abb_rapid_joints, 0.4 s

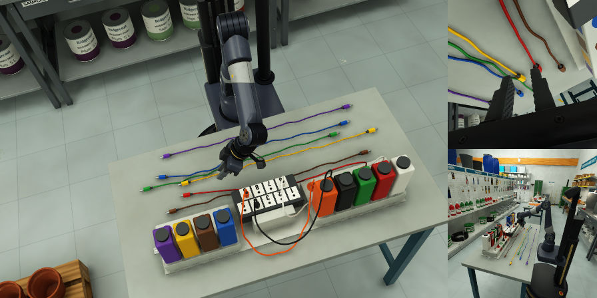R joints 6 21 95 -36 68 -61, 435 -163 104, -6 -54 -84, 94 -31 14, 24. Torso joints 378. Base. Camera 1222 -237 1443, -55 7 -83, 27 96 -10
MoveAbsJ [6.4,20.6,95.2,-35.8,68.4,-60.9], vmax, fine, tool0;
g_MoveTo 24.2;
Set_torso [378.1];
Set_base [0.0,0.0,0.0];

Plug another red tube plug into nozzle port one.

MoveAbsJ [11.5,27.6,97.0,-50.3,63.5,-65.7], vmax, fine, tool0;
